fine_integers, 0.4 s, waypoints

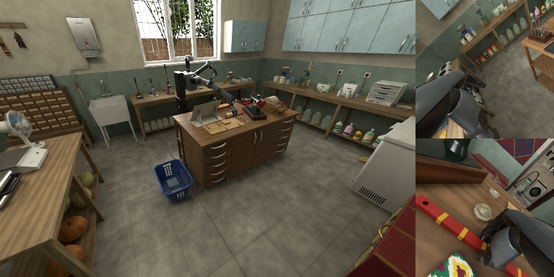R 376 -762 17, 0 -1 -100, 0 -100 1, 14, tips 17 30 123, 25 61 124, 6 61 125, -13 40 63. L 618 174 410, 0 0 -100, -100 0 0, 96, tips 17 13 122, 29 -106 123, 6 -107 125, -18 -107 121. Base. Camera -948 -2326 895, 41 74 -53, 86 -50 -2
37636,-76234,1708,31275,14,9,1419,1662,3037,12295,2481,6130,12430,560,6083,12468,-1318,4020,6278,61799,17387,41017,22208,-22212,-7,9600,1686,1265,12195,2906,-10598,12349,560,-10690,12459,-1799,-10702,12099,0,0,0

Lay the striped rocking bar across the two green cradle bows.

37639,-76189,2179,31348,146,92,0,1968,5506,11366,2380,4926,12029,560,4784,11836,-1322,4072,5828,61856,17313,41022,22205,-22218,-6,9600,1684,1263,12196,2906,-10598,12349,560,-10690,12459,-1799,-10703,12099,-33,0,-1
